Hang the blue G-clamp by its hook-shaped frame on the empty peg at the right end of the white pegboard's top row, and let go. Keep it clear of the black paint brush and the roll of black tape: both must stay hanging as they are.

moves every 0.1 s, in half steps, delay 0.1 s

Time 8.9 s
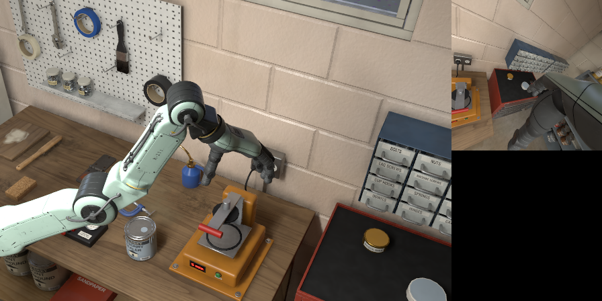C539 R520692466500600500594500533115t519487648i527625649m505626650r484626645e443704453

hold
R500496500
R500488500e500488500
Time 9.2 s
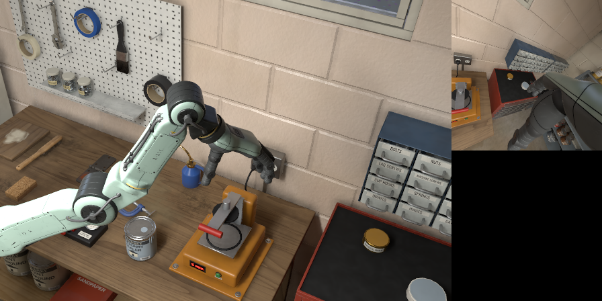C539 R520692466500600500594500533115t519487648i527625649m505626650r484626645e443704453

R499476501e503478500
R499464501e503466500
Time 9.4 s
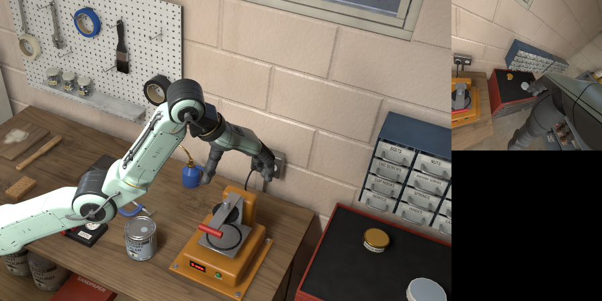C539 R520690466500600500594500533115t519487648i527625649m505626650r484626645e442702453

R500456500e497454500
R500446500e489440500
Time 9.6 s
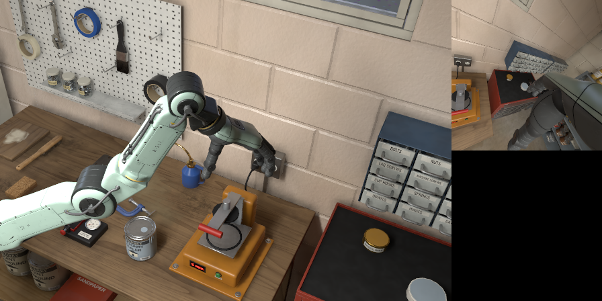C539 R520685466500600500594500533115t519487648i527625649m505626650r484626645e443698453

R500452500e493446501
R497458500e500460500
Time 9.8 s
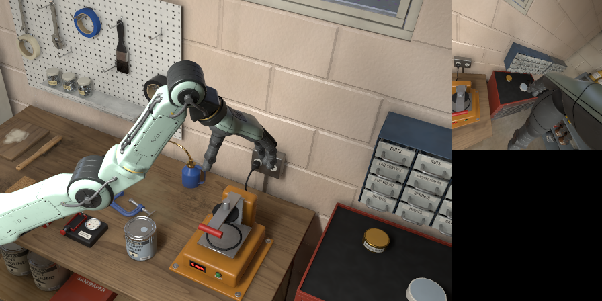C539 R520679466500600500594500533115t519487648i527625649m505626650r484626645e441692453

R500462500e501464499
R503464500e503464500
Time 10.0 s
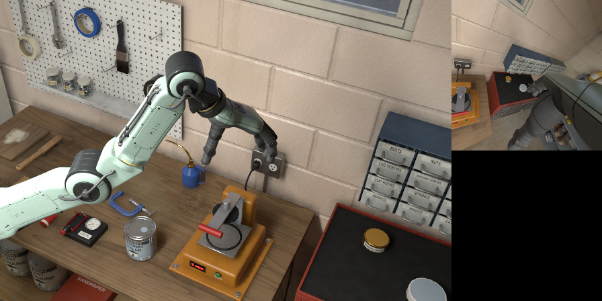C539 R520675466500600500594500533115t519487648i527625649m505626650r484626645e441687453

R500462500e503464500
R500460500e500460500
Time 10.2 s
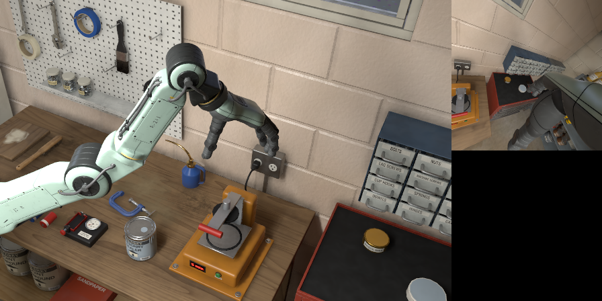C539 R520671466500600500594500533115t519487648i527625649m505626650r484626645e441683453

R500458500e500458500
R499456501e500458500
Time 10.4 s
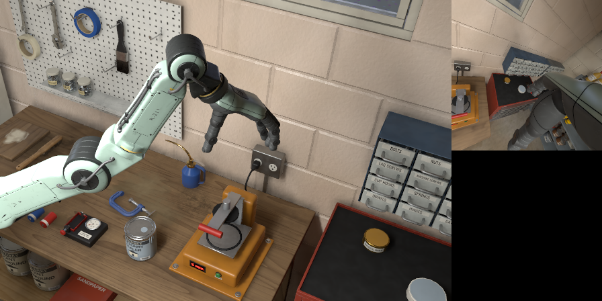C539 R520666466500600500594500533115t519487648i527625649m505626650r484626645e441678453

R500460500e503462500
R500462500e503464500
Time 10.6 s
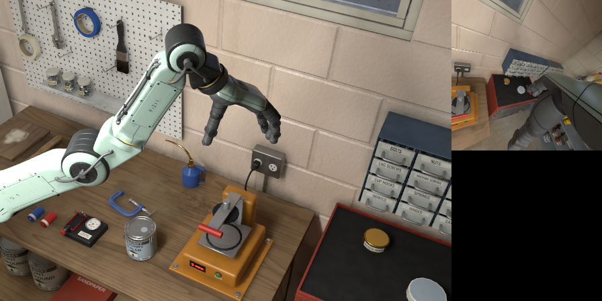C539 R520661466500600500594500533115t519487648i527625649m505626650r484626645e441673453

R500462500e500462500
R500462500e500462500
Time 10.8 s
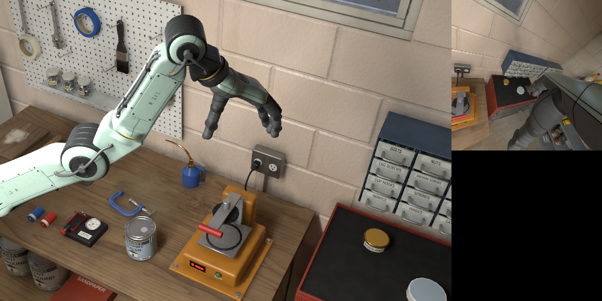C539 R520657466500600500594500533115t519487648i527625649m505626650r484626645e442669453

R500462500e503466500
R500470500e510478499
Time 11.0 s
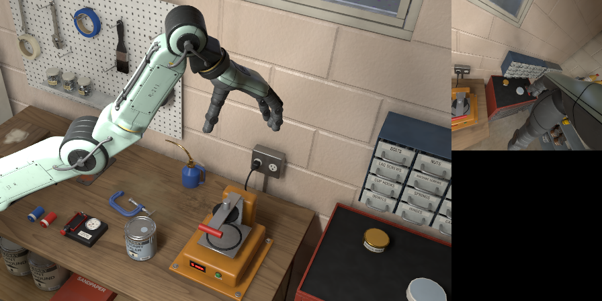C539 R520653466500600500594500533115t519487648i527625649m505626650r484626645e441665453

R500482500e508488500
R500494500
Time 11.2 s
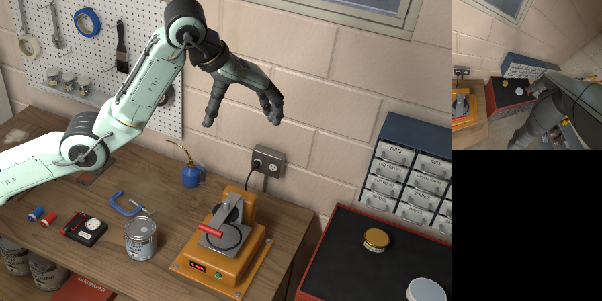C539 R520649466500600500594500533115t519487648i527625649m505626650r484626645e442662453

hold
hold
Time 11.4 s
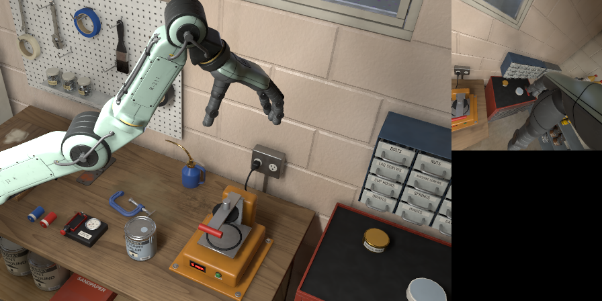C539 R520650466500600500594500533115t519487648i527625649m505626650r484626645e443662453

hold
hold
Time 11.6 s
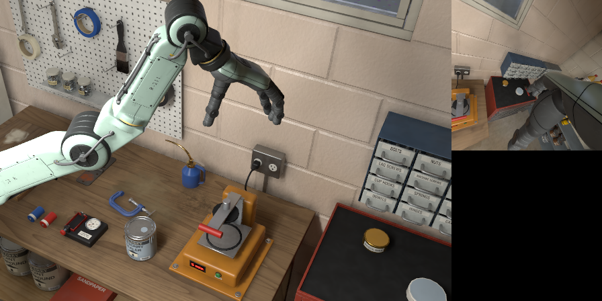C539 R520649466500600500594500533115t519487648i527625649m505626650r484626645e443661453

hold
Ri501500500r500497500
Ri502500500m501500500r500471500
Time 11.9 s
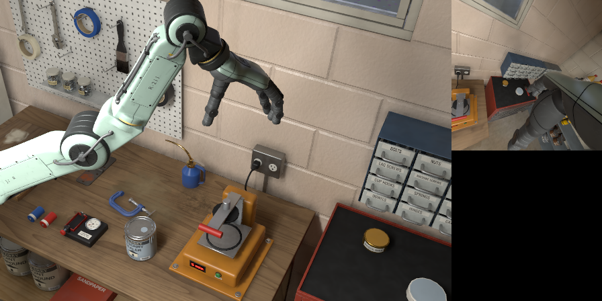C539 R520649466500600500594500533115t519487648i527625649m505626650r484626645e443661453

Ri503500500m502500500r501436480
Rm503500500r502430450
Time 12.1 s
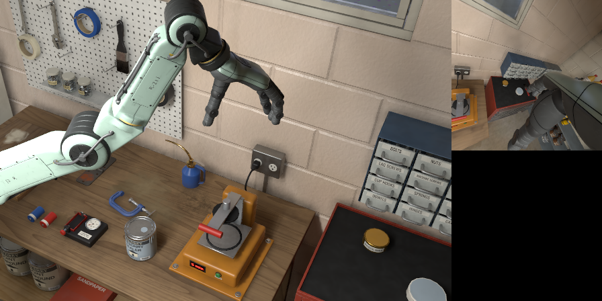C539 R520649466500600500594500533115t519487648i528625649m505626650r484619646e443661453

Rr503453442
Rr502483457
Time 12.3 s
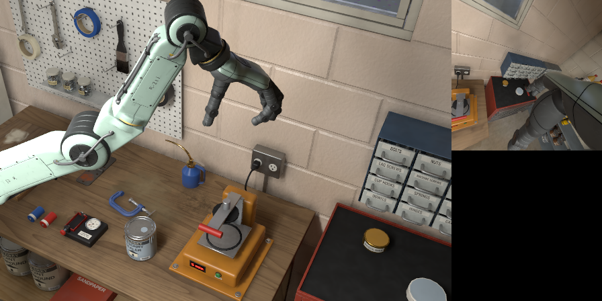C539 R520649466500600500594500533115t519487648i530625649m507626650r485564626e443661453

Rr501497482
Rr500499492
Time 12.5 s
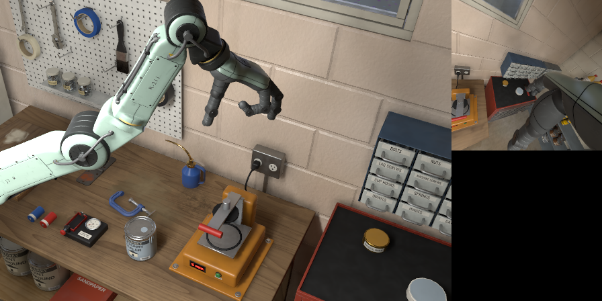C539 R520649466500600500594500533115t519487647i530625649m508626650r486548589e443661453

R501502504t500502501i500495501m500498500r500501495
R504508513t500505501i500493501m500495500
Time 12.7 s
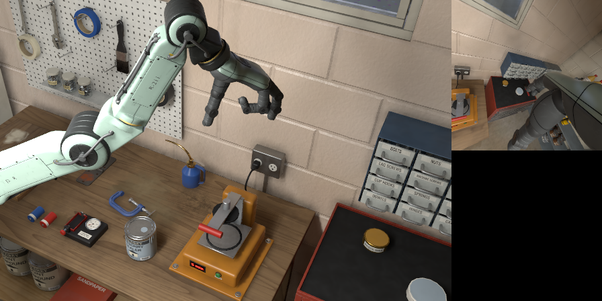C539 R520649466500600500594500533115t519487647i530625649m508626650r487547583e443661453

R509518524500498500500t500505501i500493500
R513528540500496500500t500505501m500495500
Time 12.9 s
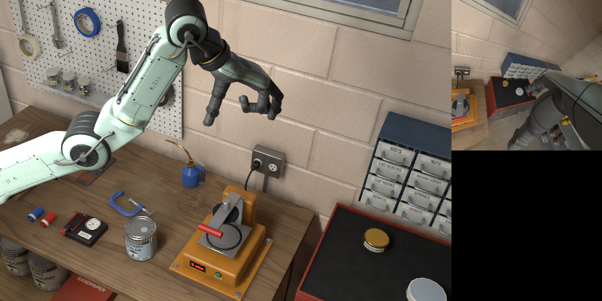C539 R520650467500600500594500533115t519488648i530620650m508624650r486548580e443662454

R517538553500496500500m500496500
R520550567500494500500
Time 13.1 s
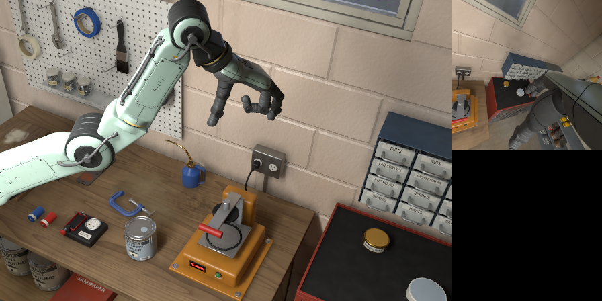C539 R521652470500600500594500534109t519491648i530617650m508621650r487548580e445665456

R518558577500494500500m500498500
R514560581500494500500
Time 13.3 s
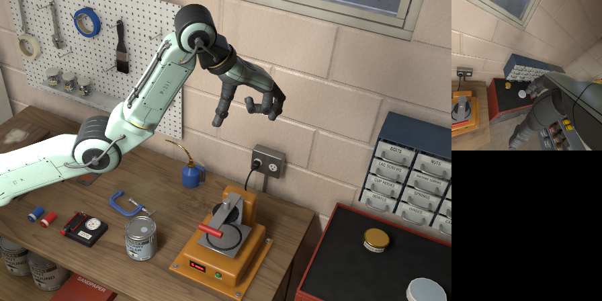C539 R524658478500600500593500537105t520493649i530617650m508618650r487548580e447670460

R511560584500494500500t500498499
R506562584501494501500t500503501i500497501m500496500r500500499
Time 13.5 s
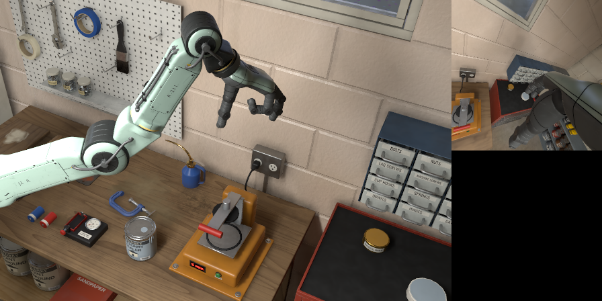C539 R526665487500600500592500539104t520494649i530617649m508618650r487548580e449677466

R503562584501492501500t500500499i500500501m500499500r500499500
R500562581501492499500t500502500r500500501
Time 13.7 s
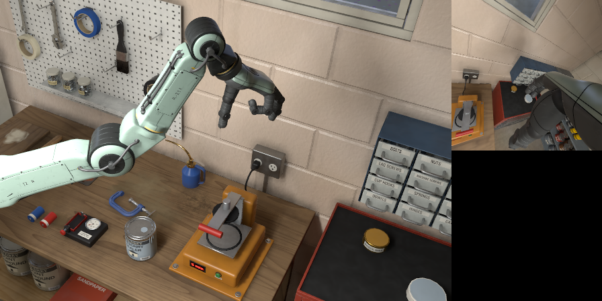C539 R526672497500600500591500541104t520493649i530616650m508617650r487548580e450683472

R497564581501494499500m500502500r500500501
R493564582500494500500
